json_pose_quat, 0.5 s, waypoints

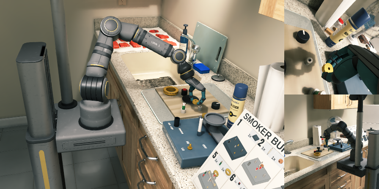R 508 -14 995, 0 0 -100, 67 -74 0, 21, tips 13 20 104, 20 54 105, 5 54 106. Base. Camera 7 -1032 1611, 21 86 -47, 97 -22 4
{"arm": {"position": [0.508, -0.014, 0.995], "rotation": [0.000, 0.933, 0.361, -0.001], "gripper": 0.021, "thumb": [0.013, 0.020, 0.104], "index": [0.020, 0.054, 0.105], "middle": [0.005, 0.054, 0.106]}, "base": [0.000, 0.000, 0.000]}

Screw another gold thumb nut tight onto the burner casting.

{"arm": {"position": [0.505, -0.124, 1.051], "rotation": [0.000, 0.867, 0.498, -0.001], "gripper": 0.006, "thumb": [0.012, 0.029, 0.103], "index": [0.020, 0.050, 0.104], "middle": [0.006, 0.048, 0.104]}}
